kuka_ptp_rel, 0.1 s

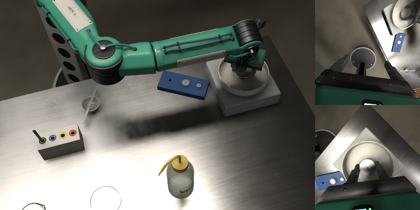R joints 85 34 -86 72 98 -81 124, 719 -191 93, -1 26 -96, 100 6 0, 48. L joints 107 17 -80 98 -72 102 -96, 501 -10 317, 0 0 -100, 0 -100 0, 110. Torso joints 624. Camera 862 -991 1097, -28 48 -83, 91 42 -6

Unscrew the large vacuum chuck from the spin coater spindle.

R: PTP_REL {A1 0.01, A2 -1.84, A3 0.32, A4 -2.85, A5 0.08, A6 -3.77, A7 -13.36}
R: GRIP(38.6)
